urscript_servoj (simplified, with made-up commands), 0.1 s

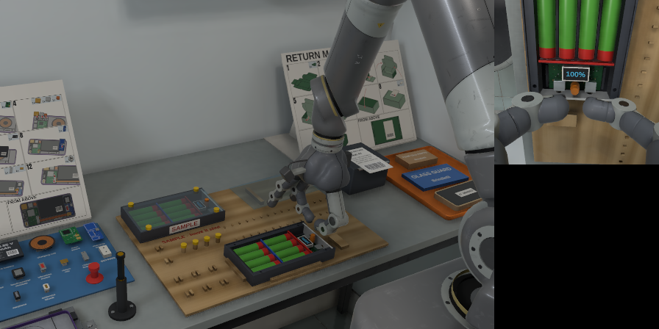R joints -8 31 -19 120 10 38 -36, 513 -57 64, 0 2 -100, 100 4 0, 12, tips 0 -20 158, 30 107 170, 0 16 160, -30 108 170. Torso joints 756. Camera -261 594 720, 75 -47 -47, -49 -87 7
servoj([-0.1463, 0.5373, -0.3243, 2.0942, 0.1714, 0.6550, -0.6305])
rq_move(234)
set_thumb([0.000, -0.020, 0.158])
set_index([0.030, 0.107, 0.170])
set_middle([0.000, 0.016, 0.160])
set_ring([-0.030, 0.108, 0.170])
set_torso([0.756])

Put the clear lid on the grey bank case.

servoj([-0.1555, 0.5181, -0.3357, 2.0902, 0.1476, 0.6850, -0.6253])
rq_move(233)
set_index([0.030, 0.123, 0.159])
set_middle([0.000, 0.017, 0.160])
set_ring([-0.030, 0.122, 0.159])
